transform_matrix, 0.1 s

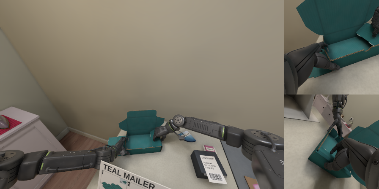R 478 -144 858, 0 14 -99, 4 99 14, 21, tips 13 15 104, 13 60 105, 6 37 59, -8 34 53, -17 33 48. L 445 51 834, -3 -50 -87, -100 -5 6, 80, tips 17 -21 108, 22 -112 88, 3 -116 88, -11 -111 88, -26 -105 70. Base. Camera 142 -9 1449, 83 -8 -56, -10 -100 0
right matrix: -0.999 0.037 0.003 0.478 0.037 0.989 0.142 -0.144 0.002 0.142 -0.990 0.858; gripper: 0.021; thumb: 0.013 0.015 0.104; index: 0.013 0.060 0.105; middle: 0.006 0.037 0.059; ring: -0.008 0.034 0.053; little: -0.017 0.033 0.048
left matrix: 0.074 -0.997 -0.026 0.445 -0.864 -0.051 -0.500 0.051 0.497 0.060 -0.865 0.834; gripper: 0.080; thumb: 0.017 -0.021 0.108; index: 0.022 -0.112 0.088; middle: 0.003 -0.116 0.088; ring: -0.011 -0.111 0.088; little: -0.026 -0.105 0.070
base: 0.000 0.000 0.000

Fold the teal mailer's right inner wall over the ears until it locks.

right matrix: -0.999 0.044 0.015 0.478 0.046 0.967 0.252 -0.141 -0.004 0.253 -0.968 0.854; gripper: 0.018; thumb: 0.013 0.018 0.104; little: -0.017 0.034 0.048
left matrix: 0.076 -0.997 -0.028 0.445 -0.864 -0.052 -0.501 0.051 0.498 0.063 -0.865 0.833; gripper: 0.076; thumb: 0.017 -0.024 0.107; index: 0.020 -0.113 0.088; middle: 0.004 -0.113 0.090; little: -0.026 -0.105 0.069
